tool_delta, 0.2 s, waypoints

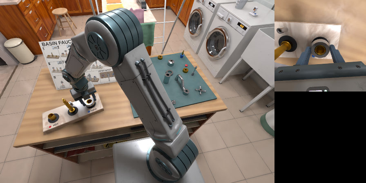R -272 613 385, -1 100 0, 84 1 55, 53. Base. Camera 683, 0 80 59, 100 0 0

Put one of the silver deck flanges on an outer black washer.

R500500505500500500490 B500500500
